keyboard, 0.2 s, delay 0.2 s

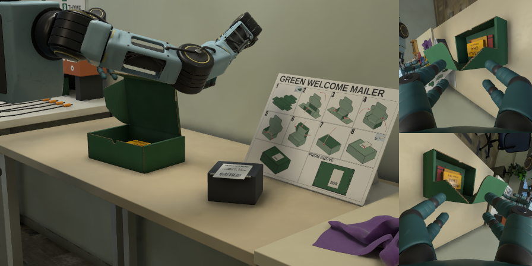R -35 261 1776, -72 64 27, -55 -76 35, 59, tips 19 -38 131, 19 37 131, -19 37 131, -19 -37 131. L -279 262 2002, 32 63 -71, -38 77 51, 59, tips 19 38 131, 19 -37 131, -19 -37 131, -19 38 131. Base. Camera 524, 0 23 97, 100 1 0

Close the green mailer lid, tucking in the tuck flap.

R> s1 L> r1 s1
